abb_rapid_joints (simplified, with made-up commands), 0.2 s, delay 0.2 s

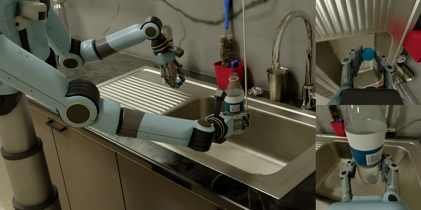R joints 39 -11 30 84 -48 73, 650 70 101, 50 84 -21, 86 -51 0, 49. L joints 7 28 103 25 -90 136, 468 397 94, 32 6 -95, 72 63 28, 29. Torso joints 579. Camera 542 -1125 698, -10 91 -41, 99 5 -11
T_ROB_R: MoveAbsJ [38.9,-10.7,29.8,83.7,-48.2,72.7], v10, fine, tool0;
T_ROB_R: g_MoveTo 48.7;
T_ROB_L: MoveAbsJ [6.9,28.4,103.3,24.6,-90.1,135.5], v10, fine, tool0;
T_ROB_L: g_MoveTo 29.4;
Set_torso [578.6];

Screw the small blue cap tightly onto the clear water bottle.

T_ROB_R: MoveAbsJ [38.9,-10.7,29.9,83.7,-48.2,72.7], v10, fine, tool0;
T_ROB_R: g_MoveTo 44.4;
T_ROB_L: MoveAbsJ [15.2,12.7,106.6,12.1,-92.7,141.1], v400, fine, tool0;
T_ROB_L: g_MoveTo 17.6;
